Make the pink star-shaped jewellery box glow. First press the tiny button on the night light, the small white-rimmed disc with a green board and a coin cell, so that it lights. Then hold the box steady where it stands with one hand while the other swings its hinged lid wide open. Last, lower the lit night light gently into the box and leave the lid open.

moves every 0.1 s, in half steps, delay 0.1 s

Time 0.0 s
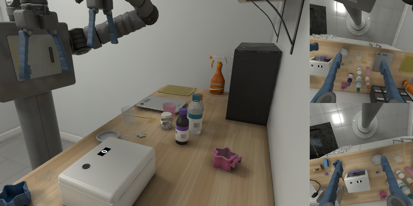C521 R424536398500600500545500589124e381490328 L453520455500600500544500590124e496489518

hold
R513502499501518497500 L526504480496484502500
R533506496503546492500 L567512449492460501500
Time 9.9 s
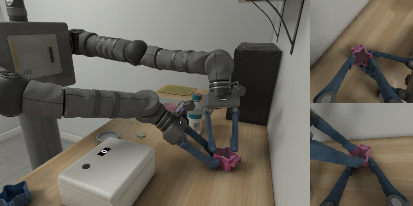C521 R548596374579557479474501404047e420539360 L553590376502590457400500495046e486528455

R497506499 L503492501493500505500e510486513
R494508496 L503488503492500506500e504486505
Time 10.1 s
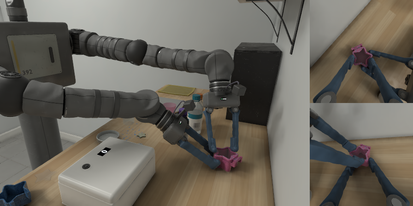C521 R548595375579557479474500403047e420539360 L554590376502590456400499495046e487528457

R494512496 L503484503492500506500e503488501
R493514494 L506480504492500506500e503488501
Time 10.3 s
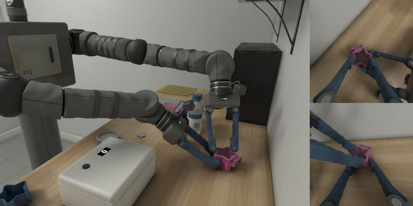C521 R548595375580556479474501403047e420539359 L554590376500589454400497495046e487527457

R492516492 L507478506490498507500e503490503
R492518491 L509476505486498508500e506492508
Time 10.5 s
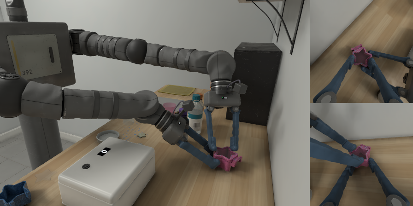C521 R548595375580556480475501403047e420540359 L553589376498588452400495495047e487527457

R492518491 L509470505477494517500e513496520
R492518492 L510462502467490523500e521504534
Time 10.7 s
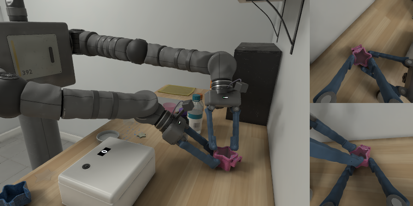C521 R548595374580556480475501403047e419540358 L553588376495585448401491494047e487527457

R496508495 L517470499459484526500e529520553
R498506496501502502500 L519472494456478528500e540538581
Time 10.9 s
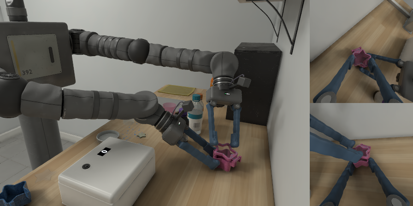C521 R548596374580556479475500403047e420540359 L554585376491578438402482492047e489527459

R499502498 L518472492456472528500
R503500501 L516472491460468528500
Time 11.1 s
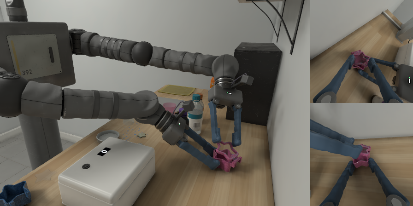C521 R548596374580557479475500403047e420540359 L555582375489568428405472489047e491530465

L515474489465466524500
L515476489471466524500
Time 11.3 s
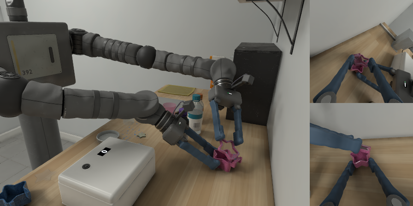C521 R548596374580557479475500403047e420539359 L556580374491558419409463483047e495535475

L516478487476466521500
L516480487483466521500
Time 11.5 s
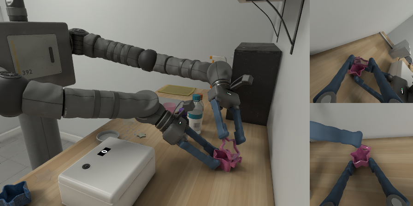C521 R548596374579557479474500403047e420539359 L558578373496551414413456477047e497540482

L517484484488466518500
L518486481492466517500
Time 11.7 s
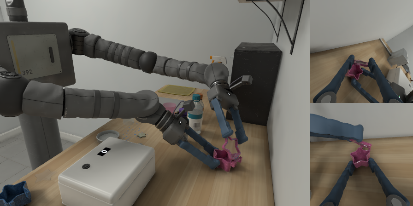C521 R548596375580557479474500403047e420539359 L559577372503547412419450470046e497543486

L518488481496466515500
L518490481499466513500
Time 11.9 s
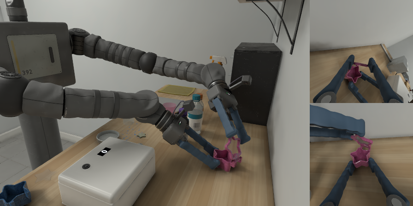C521 R548596375580557478474500403047e420539359 L561576370510546412425445463046e497544488

L518492481503468512500
L515494480504470509500
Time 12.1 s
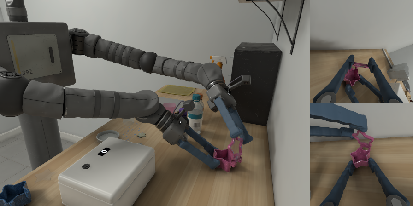C521 R548596375580557478474500403047e420539360 L563575368517547413431443455046e498543489

L516496482506472508500
L514498483508474508500
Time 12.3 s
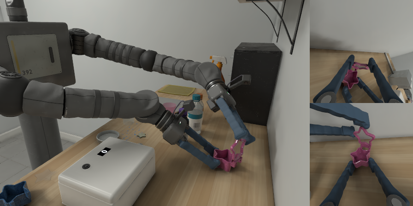C521 R548596374579557478474499404047e420539360 L564575367524549416437443448046e498541488

L513500485508478508500
L510502487507482506500
